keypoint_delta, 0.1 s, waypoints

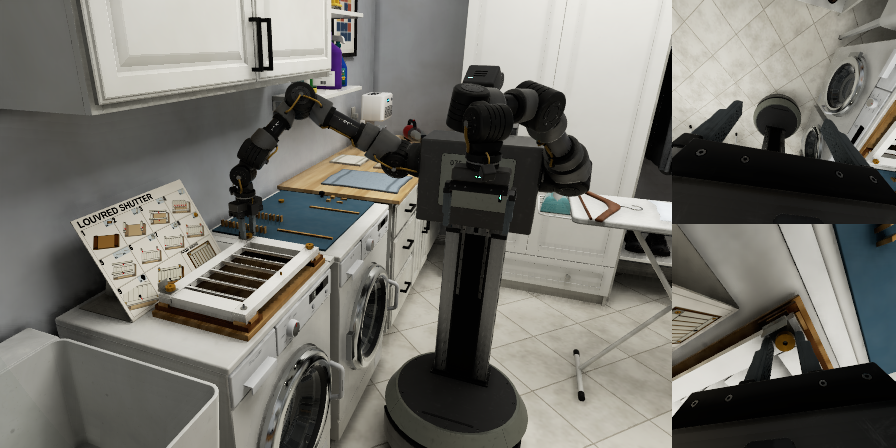R -299 610 1465, 0 100 0, 62 0 79, 31. L 293 356 910, 0 100 0, -92 0 40, 110. Base. Camera 692, 0 37 93, 100 0 0

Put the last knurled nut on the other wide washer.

R500489501501501499501501499 L500500500 B501500500
